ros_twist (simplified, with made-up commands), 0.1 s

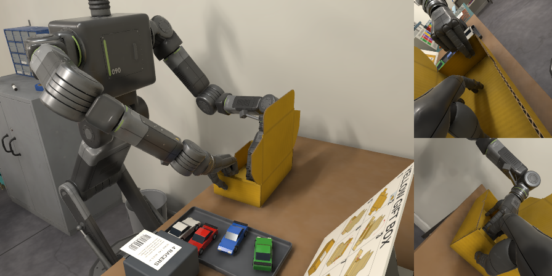R 459 -14 848, 19 30 -94, -11 95 28, 3, tips 14 36 123, 19 55 124, 7 54 125, -10 43 56, -21 42 51. L 485 143 816, 8 -2 -100, -5 100 -2, 96, tips 15 8 123, 24 -106 124, 6 -107 125, -10 -40 66, -21 -40 59. Base. Camera 928 -730 1390, -54 73 -41, 82 58 -5

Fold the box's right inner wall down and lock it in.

right_twist: {linear: {x: 0.002, y: -0.005, z: -0.022}, angular: {x: -0.62, y: 0.11, z: -0.08}}
right_gripper: {position: 0.000}
right_thumb: {thumb_x: 0.000, thumb_y: -0.050, thumb_z: 0.020}
right_index: {index_x: 0.010, index_y: 0.030, index_z: 0.010}
right_middle: {middle_x: 0.000, middle_y: 0.020, middle_z: 0.020}
right_ring: {ring_x: 0.000, ring_y: 0.000, ring_z: 0.000}
right_little: {little_x: 0.000, little_y: 0.000, little_z: 0.000}
left_twist: {linear: {x: -0.002, y: -0.004, z: 0.002}, angular: {x: 0.00, y: 0.00, z: 0.00}}
left_gripper: {position: 0.096}
left_thumb: {thumb_x: 0.011, thumb_y: 0.002, thumb_z: 0.000}
left_index: {index_x: 0.000, index_y: 0.000, index_z: 0.000}
left_middle: {middle_x: 0.000, middle_y: 0.000, middle_z: 0.000}
left_ring: {ring_x: 0.000, ring_y: 0.000, ring_z: 0.000}
left_little: {little_x: 0.000, little_y: 0.000, little_z: 0.000}
cmd_vel: {linear: {x: 0.000, y: 0.000}, angular: {z: 0.00}}
